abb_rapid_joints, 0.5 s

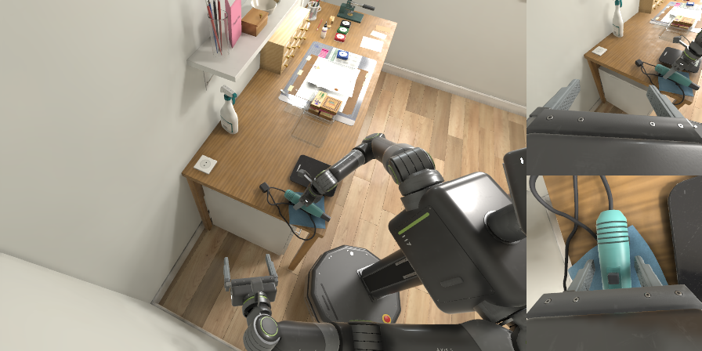R joints -30 42 131 24 -80 75, 273 -406 791, 28 -14 -95, -80 -58 -15, 64. L joints 61 -12 59 61 -90 111, 599 -178 1072, -14 -88 -45, -97 22 -14, 110. Torso joints 719. Camera 664 -5 1848, -23 -47 -85, -94 35 6
T_ROB_R: MoveAbsJ [-30.0,41.9,131.4,24.4,-80.1,75.1], vmax, fine, tool0;
T_ROB_R: g_MoveTo 64.2;
T_ROB_L: MoveAbsJ [60.7,-12.3,58.5,60.7,-90.1,110.7], vmax, fine, tool0;
T_ROB_L: g_MoveTo 109.7;
Set_torso [719.0];

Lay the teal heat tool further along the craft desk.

T_ROB_R: MoveAbsJ [-30.3,46.3,134.2,26.9,-81.1,79.3], vmax, fine, tool0;
